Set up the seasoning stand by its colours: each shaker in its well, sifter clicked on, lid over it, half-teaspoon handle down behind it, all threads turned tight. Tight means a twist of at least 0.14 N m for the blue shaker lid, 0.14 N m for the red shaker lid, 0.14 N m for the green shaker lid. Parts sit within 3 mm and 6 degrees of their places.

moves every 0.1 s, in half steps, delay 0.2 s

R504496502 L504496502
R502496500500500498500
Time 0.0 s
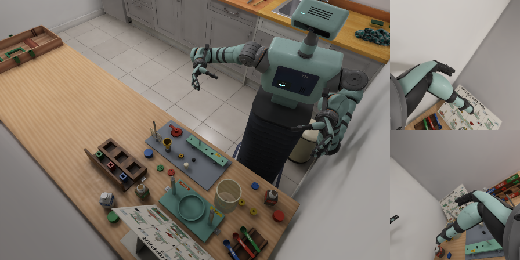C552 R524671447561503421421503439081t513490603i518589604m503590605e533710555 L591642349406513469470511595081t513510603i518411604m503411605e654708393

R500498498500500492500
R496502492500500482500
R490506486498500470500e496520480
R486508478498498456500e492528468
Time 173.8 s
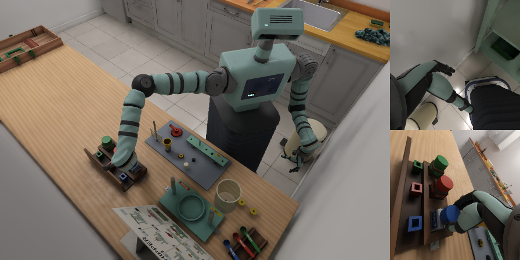C552 R442733384500600500499500600036t512515604i517564605m503563605e461658423 L641788416445577533447437557081t513510603i518411604m503410605e661750489

R502498504500602502500
R500498504500602502500
R500498504500602500500
R500498504498602500500
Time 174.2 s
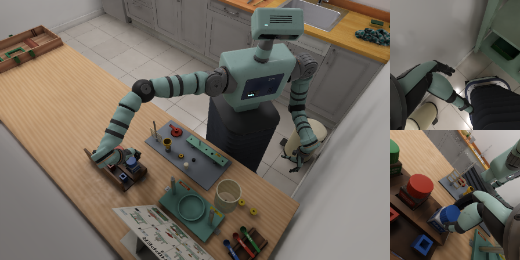C552 R442733384500600500570500571036t513515604i517564605m503563605e460662422 L641788416445577533447437557081t513510603i518411604m503410605e661750489

R502500504498602500500
R502498504500604500500
R502498504500604502500
R502498504500604502500e516438532
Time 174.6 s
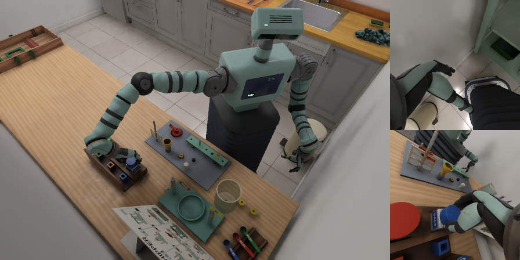C552 R441733383500600500600500501036t513515604i517564605m503563605e460656428 L641788416445577533447437557081t513510603i518411604m503410605e661750489

R502498504498604502500
R502498504498604500500
R502498504500600500500
R504498504500584500500
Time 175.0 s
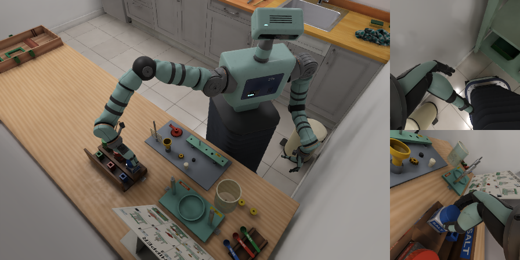C552 R441733383500600500571500430036t513515604i517564605m503563605e463642434 L642788417445577533447437557081t513510603i518411604m503410605e661750489

R504498502500566500500
R504498502500550500500
R502498502500536502500
R502498502500520502500t511531491i499480495m500489497
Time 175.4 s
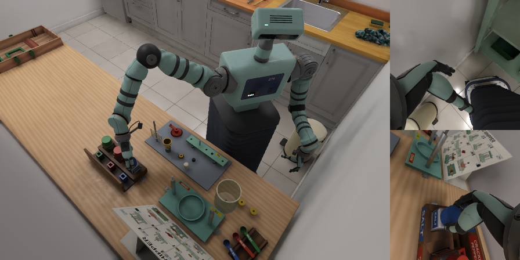C552 R442734384500600500514500401036t508515604i518563605m504564605e467634439 L642788416445577533447437557081t513510603i518411604m503410605e661750489

Rt514531491
hold
Rt516530491
Rt513523495i497485497m500492498
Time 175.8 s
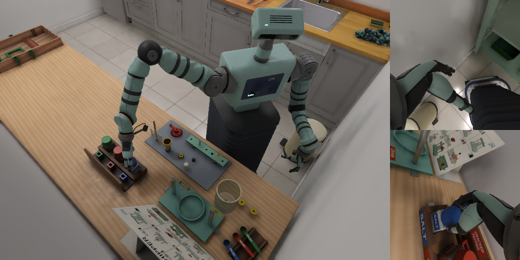C552 R442734384500600500498500400035t504516604i520562605m503564605e468632441 L642788416445577533447437557081t513510603i518411604m503410605e661750489

R502496502500502498500t504508499i499495499m500497499
Rt499500500i500501500m500501500
Rt500499500i500501500m500501500
R502496502500500498500t500498500i500502500m500502500
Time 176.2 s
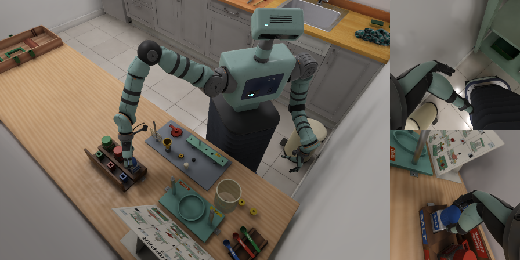C552 R442734384501600500498500400036t504515604i520563605m503565605e468632441 L641788416445577533447437557081t513510603i518411604m503410605e661750489

R502490502t501498500i500502500m500502500
R500482502t502493500i500505500m500506500
R502478502t505491500i498509500m500509500
R502478502t507493501i498507500m500506500
